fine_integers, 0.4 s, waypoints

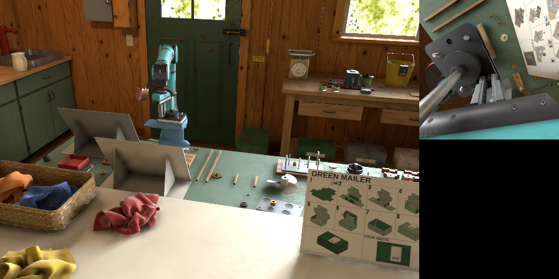R 602 142 279, 0 0 -100, 98 -21 0, 12. Base. Camera 2323 780 967, -89 -20 -41, -22 97 2
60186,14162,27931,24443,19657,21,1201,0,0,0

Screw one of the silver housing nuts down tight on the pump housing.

60212,14138,28013,24997,18960,-4,667,2,-6,-1
